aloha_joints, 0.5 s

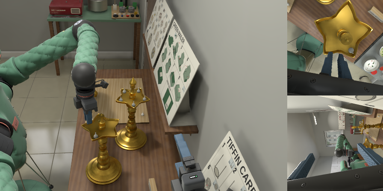R joints 127 79 -97 63 0 97 -160, 624 -750 534, 15 99 7, 17 4 -98, 110. L joints 119 -3 -79 97 119 -94 -68, 458 -321 332, 1 0 -100, 15 -99 1, 14. Torso joints 466. Camera 337 -1176 1087, 31 74 -59, 94 -34 5
[2.082, -0.048, -1.378, 1.694, 2.082, -1.646, -1.178, 0.13, 2.220, 1.387, -1.695, 1.100, -0.002, 1.699, -2.787, 1.00, 0.466]

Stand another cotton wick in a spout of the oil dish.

[2.033, 0.155, -1.371, 1.944, 2.088, -1.639, -1.196, 0.13, 2.218, 1.386, -1.696, 1.096, 0.000, 1.702, -2.789, 1.00, 0.466]
